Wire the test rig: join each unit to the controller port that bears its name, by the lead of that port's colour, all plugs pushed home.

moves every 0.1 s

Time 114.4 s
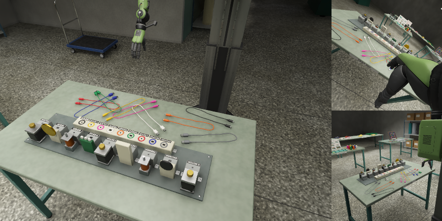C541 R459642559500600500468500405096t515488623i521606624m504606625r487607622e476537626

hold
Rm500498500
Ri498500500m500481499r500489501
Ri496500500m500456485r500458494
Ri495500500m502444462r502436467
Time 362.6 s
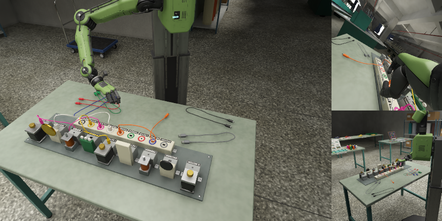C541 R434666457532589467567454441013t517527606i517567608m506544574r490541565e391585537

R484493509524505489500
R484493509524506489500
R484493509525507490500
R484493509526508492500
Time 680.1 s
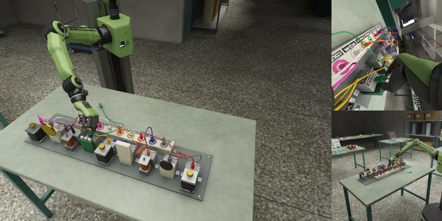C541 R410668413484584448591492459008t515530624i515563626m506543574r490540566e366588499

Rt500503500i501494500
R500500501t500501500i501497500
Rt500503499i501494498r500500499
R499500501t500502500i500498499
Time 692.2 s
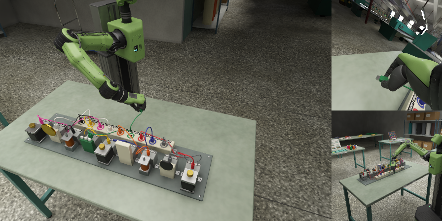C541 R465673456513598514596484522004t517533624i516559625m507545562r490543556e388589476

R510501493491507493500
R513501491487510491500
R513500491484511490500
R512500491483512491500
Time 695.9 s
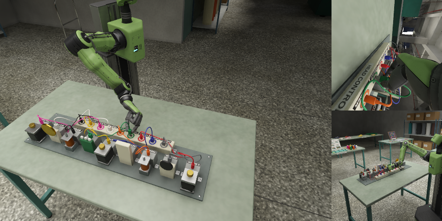C541 R455677423475553419595497469004t516534625i516560626m507545562r490543556e401590472

R500500500
hold
hold
hold
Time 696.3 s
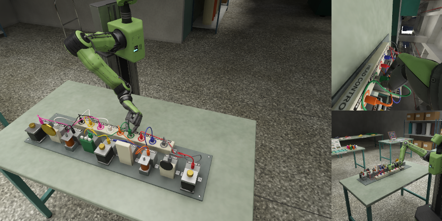C541 R455677423476554419595495468004t516534625i516560626m507545562r490543556e401590472

R501500501
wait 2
R500500500
hold
Rt501512496i502488496
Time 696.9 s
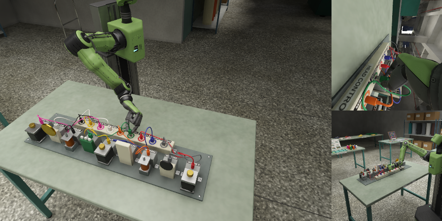C541 R455677424476554419595495468004t516534625i516560626m507545562r490543556e402590472

R500501500499501500500t501514496i502486495
R500502499499501501500
R500502499
R500502500i502486495
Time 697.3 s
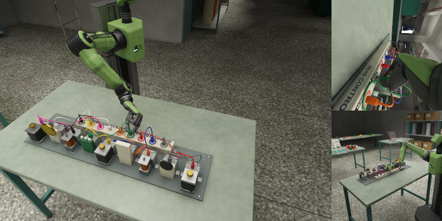C541 R455678423474553419594496468004t516534625i516559626m507545562r490543556e403590472

R500503501
R500503500
R500503500
R500502500
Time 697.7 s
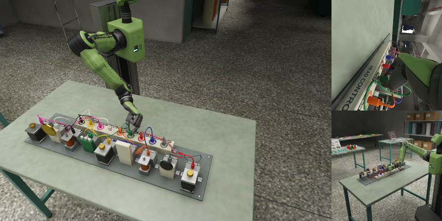C541 R455679423474553419594496467004t515534625i516559626m507545562r490543556e405590472

Rt501517494i503483494
Rt502520493i504480492
R500501500500500500500t502524491i504476490
R499505501t503526489i504474488
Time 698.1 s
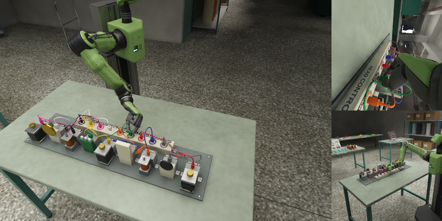C541 R455679423474553419594496467002t515535624i519560626m507545562r490543556e405590472

R498509502501501501500t503528488i503471486
R497510503i502470486
R497508502
hold
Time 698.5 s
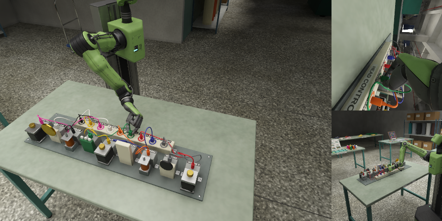C541 R455680424473553419594496466002t513536624i515561626m507545562r490543556e407591471

hold
hold
R499503498t505524490i506472488m499499501r500499501
R500502496500500500500t504511496i503484494m499499505r500498504
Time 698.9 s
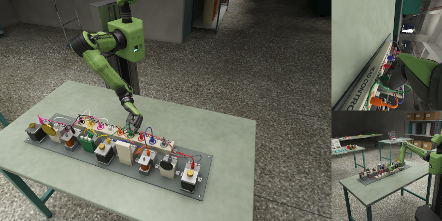C541 R455680424473553419594496466002t513536624i515561626m507545562r490543556e407591471

R499501495t502497500i500499499m499499509r501496507
R499501495t502492500i500505499m500499507r500499506
R499500496t502492500i500506499r500499506
R500498498t501493501i499506500m500500502r500500504
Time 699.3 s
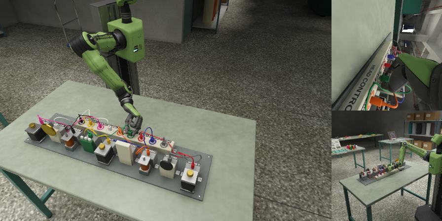C541 R455680422473553419594496466010t515529624i516565625m506543571r490540564e407591471

R500493500500499500500t500497500i499503500m500500502
R500489501500498500500i500500501m500500502
R500489501t500501500i500499500m500500502
R500491500500499499500m500500502
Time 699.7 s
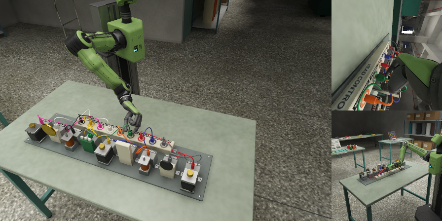C541 R455676422475553419595496468013t515527624i515566626m506543573r490540566e402590472

R501494500
hold
hold
hold
R500498500500499500500t500505500i501492500
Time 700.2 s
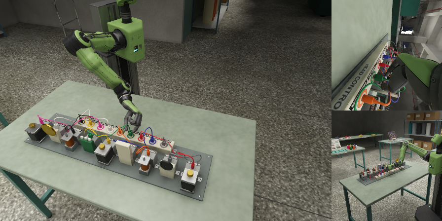C541 R455675422476553419595496469012t515528624i515566625m506543574r490540566e400590473

R500497500i501491500
Ri500495500
Rt499505500i500496500
Rt500504500
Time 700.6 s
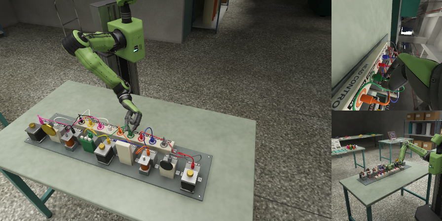C541 R455675422476553419595496469002t515534625i516558626m506543574r490540566e399590473

R500501500t500503500i500499500
Rt501505498i501494498
R500501501t500501500i500499500
R500504502500501500500t500506498i501494498m500500499r500500499
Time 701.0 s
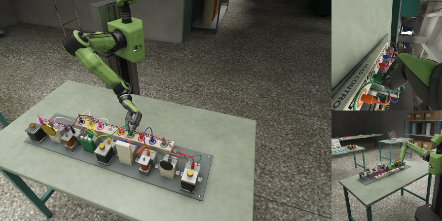C541 R455675422476553419595496469000t515537624i516556625m506543574r490540566e399590473

R499507502t501512496i502489496m500500497r500500497
R499507502500501501500t502516494i503484493
R499508502500501500500m500500497r500500497
R499510501501501500500m500500497r500500497
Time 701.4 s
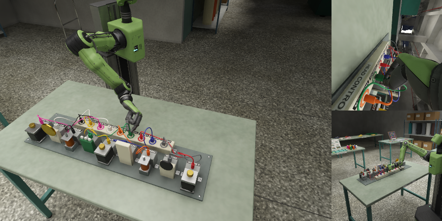C541 R455677423474552419594495467000t514539623i516556625m506544571r490540562e403590472

R498512501501501501500i503484494m500500497
R498514501502501501500m500500497r500500497
R498515502m500500497r500501497
hold
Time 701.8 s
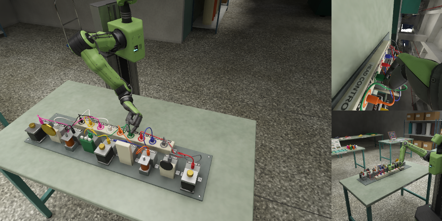C541 R454678423473551419594495466000t513540623i516557625m506544568r490540559e405590472

Rm500500497r500501498
Rt503511496i503484494m500500497r500501498
Rt503510496i503485494
R499511501t503509497m500500498r500501499
R500506499501500501500t503504499i502491497m500500501r500500502
